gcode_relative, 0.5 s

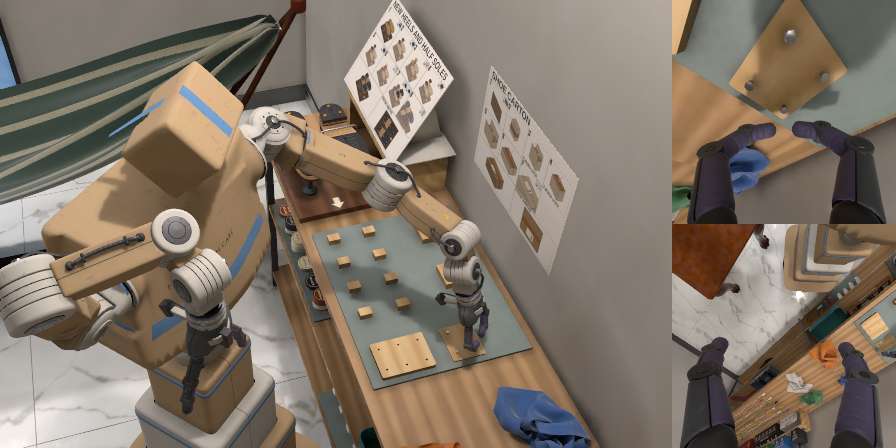R 279 -239 500, 0 0 -100, 0 100 0, 126, tips 0 -74 146, 0 74 147. L 546 383 43, 31 2 -95, -6 100 0, 16, tips 0 17 130, 0 -16 130. Base. Camera 818 -795 1619, -35 61 -72, 86 51 1

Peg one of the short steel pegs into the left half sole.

T2 G91 G1 X-1.1 Y-0.3 Z-18.5 A0.0 B0.0 C0.0 S16.4
